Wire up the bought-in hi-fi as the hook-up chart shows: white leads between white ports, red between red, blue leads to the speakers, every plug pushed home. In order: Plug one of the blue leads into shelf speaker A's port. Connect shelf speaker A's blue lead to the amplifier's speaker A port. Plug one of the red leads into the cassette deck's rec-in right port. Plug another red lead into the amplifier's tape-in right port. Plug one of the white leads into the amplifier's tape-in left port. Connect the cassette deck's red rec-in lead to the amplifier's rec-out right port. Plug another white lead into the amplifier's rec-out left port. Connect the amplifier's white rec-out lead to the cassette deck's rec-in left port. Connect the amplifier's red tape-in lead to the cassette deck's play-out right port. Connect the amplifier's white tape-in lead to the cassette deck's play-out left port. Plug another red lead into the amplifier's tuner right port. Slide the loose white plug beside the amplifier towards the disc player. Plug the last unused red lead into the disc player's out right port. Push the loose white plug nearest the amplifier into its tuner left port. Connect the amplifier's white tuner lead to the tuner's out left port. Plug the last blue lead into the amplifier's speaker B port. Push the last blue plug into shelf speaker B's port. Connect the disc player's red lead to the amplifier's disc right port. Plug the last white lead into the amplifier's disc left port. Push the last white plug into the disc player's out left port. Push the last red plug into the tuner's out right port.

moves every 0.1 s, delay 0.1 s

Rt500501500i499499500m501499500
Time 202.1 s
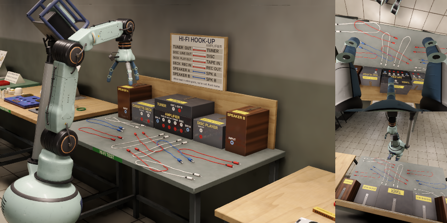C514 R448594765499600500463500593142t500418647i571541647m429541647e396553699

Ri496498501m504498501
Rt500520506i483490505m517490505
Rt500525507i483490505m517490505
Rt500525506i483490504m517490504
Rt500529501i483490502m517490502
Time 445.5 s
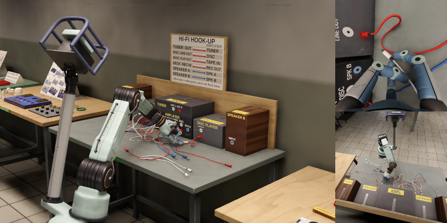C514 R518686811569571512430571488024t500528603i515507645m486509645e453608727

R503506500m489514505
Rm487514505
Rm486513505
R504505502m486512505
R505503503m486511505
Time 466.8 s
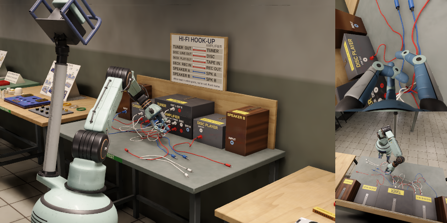C514 R498666792560572466441569542028t500528603i517510647m483509646e445587735

R505522457497534502500
R504519462497529502500
R503515469497524501500
R502511478498518501500
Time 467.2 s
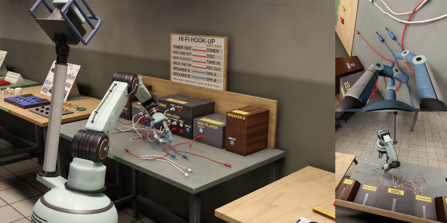C514 R499674775539571441463570560028t500528603i517510647m483509646e452593737

R502507487499511501500
R501503494
R500501498500502500500
hold
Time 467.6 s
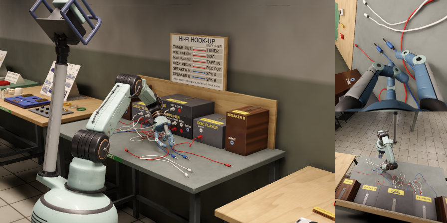C514 R499676772532571437469571563028t500528602i517510647m483509646e454594737

hold
R502503496502500501500
R505506491504500503500
R508509484507499505500
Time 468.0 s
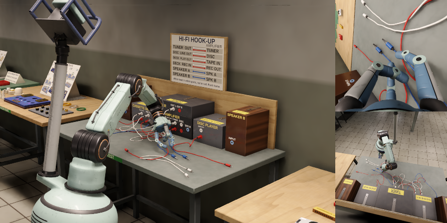C514 R500677770530573439468568566028t500528603i517510647m483509646e455592735

R510513479510499505500
R508516481508500504500
R505516488505500503500
R503513495503500502500
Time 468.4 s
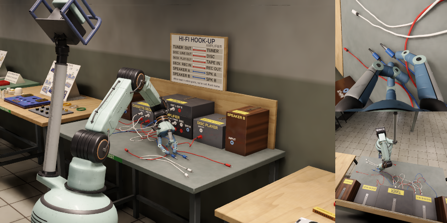C514 R503684762526581448463559572028t500528602i517510647m483509646e458586729

R502510498
R500506499m500501501
Ri501505502m499504502
R501504499i502509504m499508504
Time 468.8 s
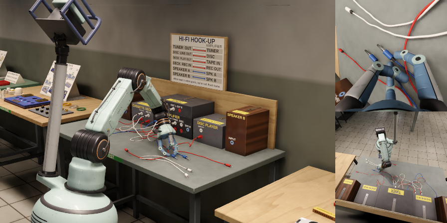C514 R503686762526582449463557573025t500528603i516506645m484506645e458586728

Ri502511504m499511504
Ri490502500m510502500
Ri484494492m516494492
hold
